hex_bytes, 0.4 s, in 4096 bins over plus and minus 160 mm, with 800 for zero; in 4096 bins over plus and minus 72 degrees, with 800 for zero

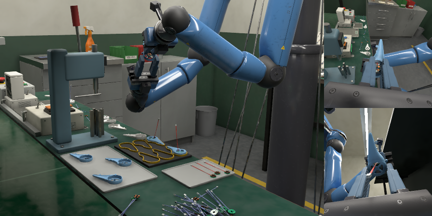R -41 140 1224, 24 -77 -60, -93 -2 -36, 39. L -37 103 1217, -33 41 85, 94 3 35, 15. Base. Camera 426, 0 24 97, 100 -1 0

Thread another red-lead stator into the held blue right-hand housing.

805803803800800800FFF7E37F7800800800800EA4800800800
